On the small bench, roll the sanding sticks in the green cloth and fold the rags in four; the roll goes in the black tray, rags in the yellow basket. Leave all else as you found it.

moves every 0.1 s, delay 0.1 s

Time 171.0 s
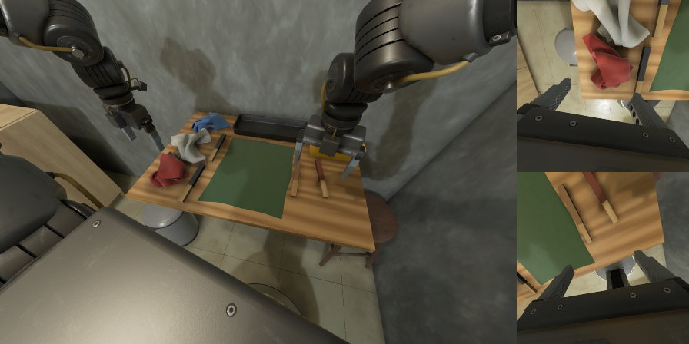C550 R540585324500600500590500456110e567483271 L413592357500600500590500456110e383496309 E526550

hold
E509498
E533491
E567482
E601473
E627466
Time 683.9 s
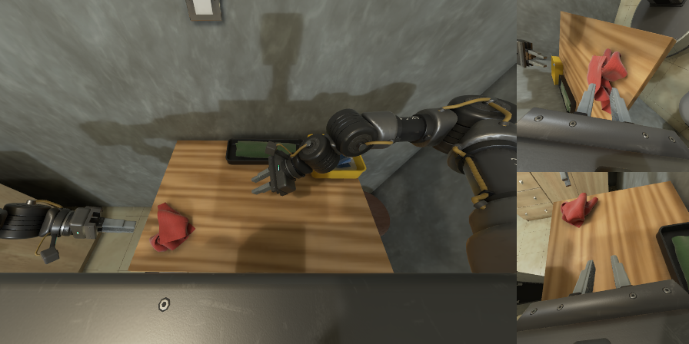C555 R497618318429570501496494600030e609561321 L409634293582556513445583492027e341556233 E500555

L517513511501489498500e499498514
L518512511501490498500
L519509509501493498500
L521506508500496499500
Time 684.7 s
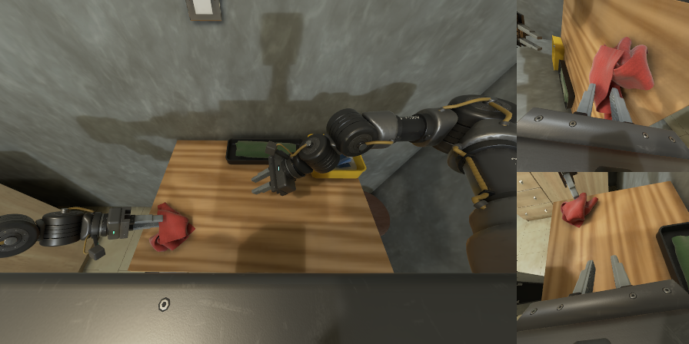C555 R497618318429570501496494600030e608561320 L424640300581553526450585484027e341557246 E500555

L502501501
L499501499500500500486
L497501499
L497501499500500500497
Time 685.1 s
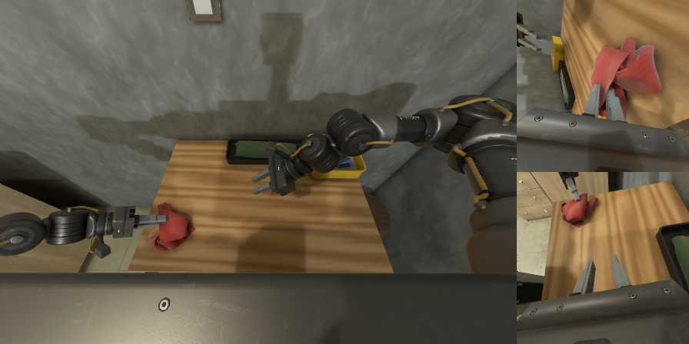C555 R497618318429570501496494600030e608561321 L425641300581553526450585484009e341557247 E500555

L497501499
L498501499
L499501499
hold
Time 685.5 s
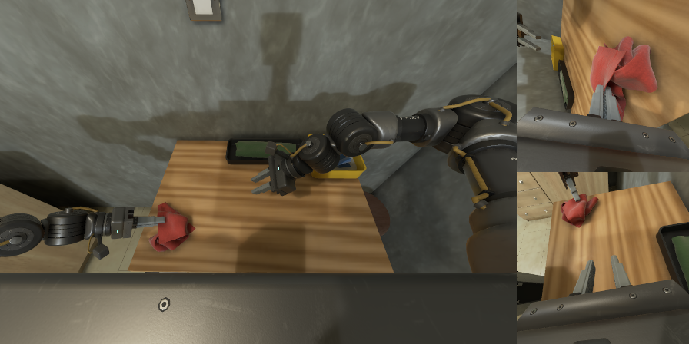C555 R497618318429570501496494600030e609561321 L424641300581553526450585484002e341557246 E500555

hold
L500500500500500500495
hold
L499500500
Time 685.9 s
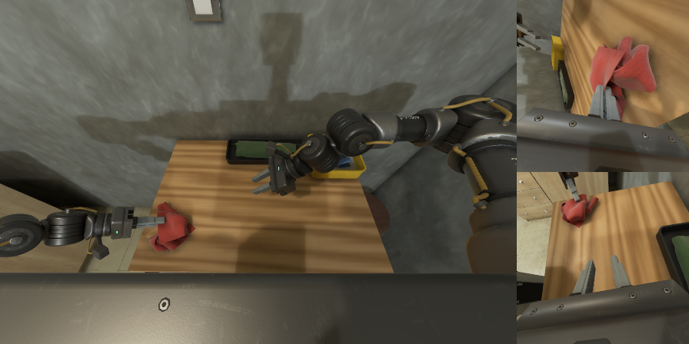C555 R497618318429570501496494600030e608561321 L424641300581553526450585484002e341557246 E500555

hold
hold
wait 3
R501500500 L501496500502502501500
R502499501500501501500 L502491501503504503500
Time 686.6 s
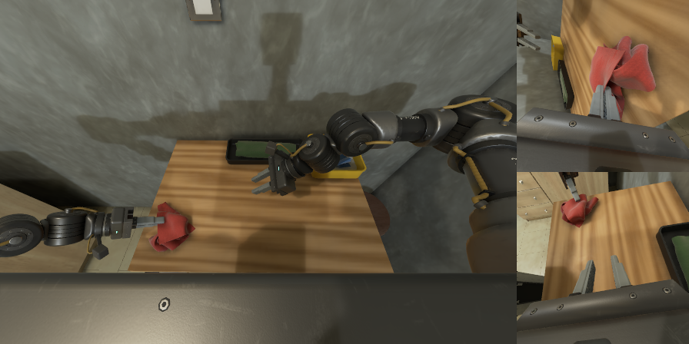C555 R497618318429570501496494600030e608561321 L423641300581553526450585484002e341557246 E500555

R505498501500502503500 L504482504505507506500
R507496501500502504500 L506475506506510508500
R508495501500502505500 L507470506508512510500
R508495502500503505500 L507469506508513510500
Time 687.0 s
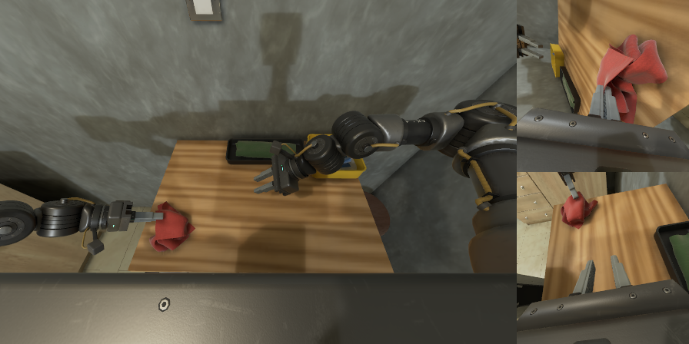C555 R499617319426568503498494600030e612562319 L425634301579558521442581496002e341556244 E500555

R508496502500503506500 L506469506508514510500
R508496502500503506500 L506469507508514510500
R508496502500502505500 L507468507509513511500
R508496502500502505500 L508468508509513511500
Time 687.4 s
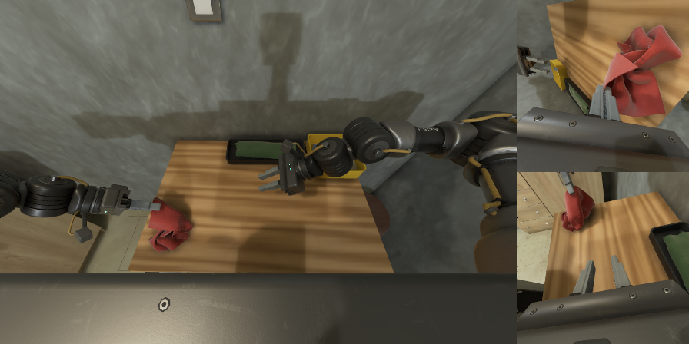C555 R502615320422562506503494600030e618565314 L427622304573566515432571516002e341554246 E500555

R508495502500502505500 L509468509508513510500
R508495502500503506500 L510469510508514510500
R508495503499503506500 L512469511508514510500
R508496502499503505500 L513468513508514510500
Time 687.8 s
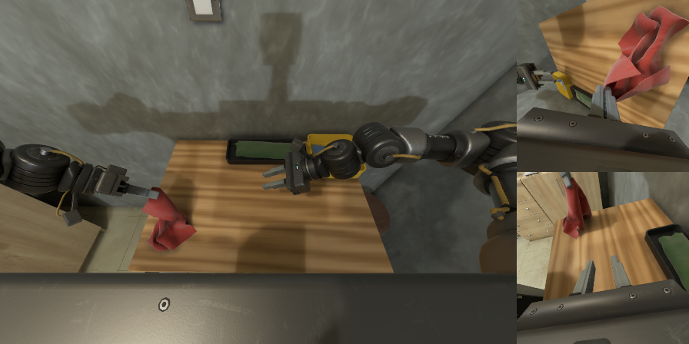C555 R505613321418556509507494600030e624568309 L431609308565575510427558537002e342550254 E500555

R508496502500502505500 L515468514508513510500
R508496502500502505500 L515467514508513510500
R508496502500502506500 L515467514509513510500
R508495502500503506500 L515467515509513510500
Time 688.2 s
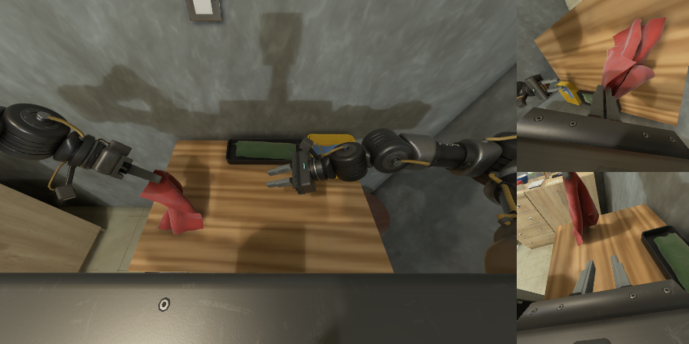C555 R509612322414550511510495599030e629570304 L436596313556582508429543555002e346542269 E500555

R508495501500503505500 L516467515509513511500
R508495502500503505500 L516468515508513511500
R508496502500502505500 L517468516508513510500
R509496502500502505500 L518469516508514510500
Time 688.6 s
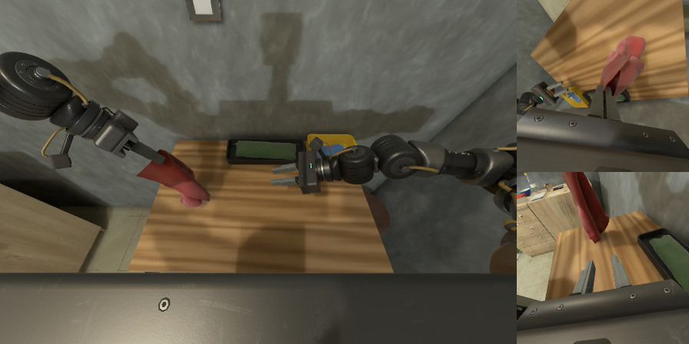C555 R512610322411543514514496599030e635573297 L443582320544589510437523574002e357527286 E500555

R509495502500503505500 L523470516508514510500
R508495502500503506500 L528471517509513510500
R508496502500503506500 L533474518509512510500e545456524
R509496502500502506500 L536477518508512510500e548456520
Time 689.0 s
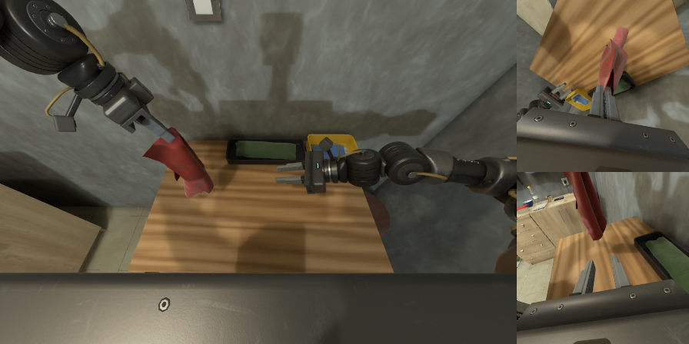C555 R515608323409537517518498598030e638574293 L452571326535593512447509585002e368517295 E500555

R509496502500502505500 L538481517507511509500e549463519
R508496502500502504500 L537484515506510507500e547469515
R505496502499502504500 L533487514506508506500e542470508
R504497501499502504500 L527489512505507505500e536475505
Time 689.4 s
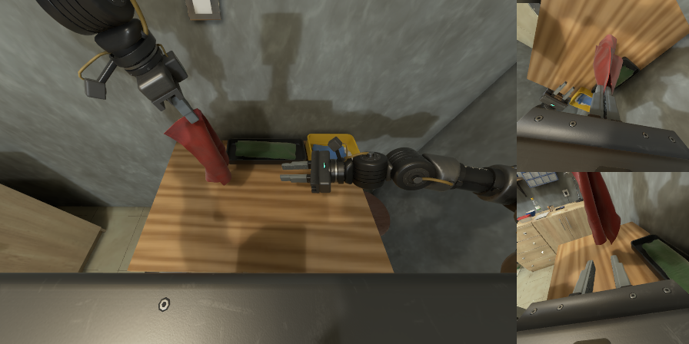C555 R518606324407531520521499598030e641575288 L466564332526595516460495592002e387501302 E500555

R504497501500502503500 L522491509504505504500
R504498500500501502500 L517493507503504503500
R502498500 L512495505503503502500
R501499501500500501500 L507497504
